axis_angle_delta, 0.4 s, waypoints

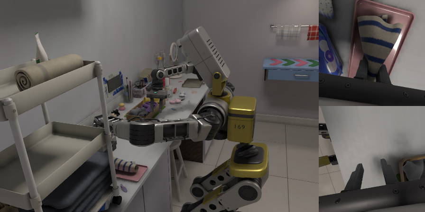R 424 -148 868, 1 25 -97, 100 -1 1, 40. L 479 319 794, 1 0 -100, -1 -100 0, 17. Base. Camera -159 1219 1492, 35 -86 -37, -93 -36 -6

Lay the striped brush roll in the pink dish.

right position: 0.0 0.0 0.0
left position: -0.1 0.8 -0.5; rotation: -0.39 0.17 -0.91 2.1; gripper: 1.2
base: 0.0 0.0 0.0
